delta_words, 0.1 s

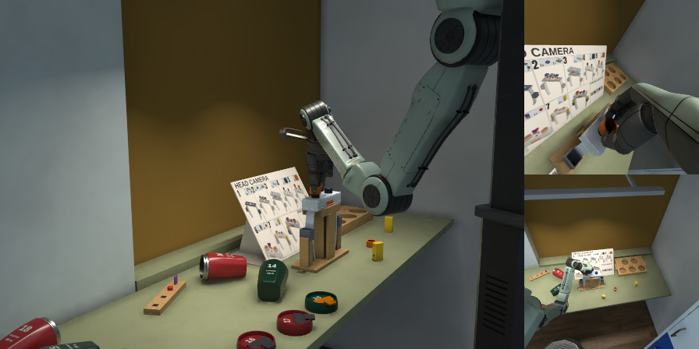R 168 289 1584, -2 100 0, 32 0 95, 27, tips 19 35 149, 31 82 150, 8 80 150, -13 52 67. Base. Camera 1327, 0 16 99, 100 1 0

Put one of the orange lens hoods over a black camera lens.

R down 6 close 15t501511497i499494499m500494498r500499501 B500500500
